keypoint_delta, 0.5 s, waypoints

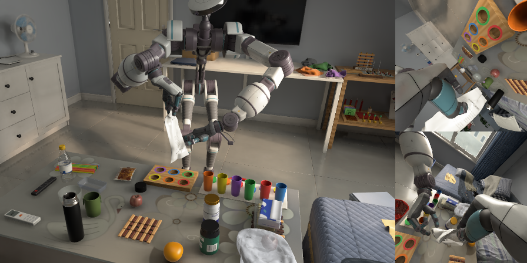R -100 483 1281, 0 100 -1, 89 0 -45, 0, tips 18 47 154, 26 64 155, 9 56 78. L -39 664 1334, -70 9 -71, 63 -37 -68, 14, tips 22 -34 153, 23 -81 155, 9 -54 92. Camera 967, 1 41 91, 100 -3 0

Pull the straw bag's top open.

R500500500t508537484i506466482m500500501 L498501498497501504502498498t500497500i500502500m500500501
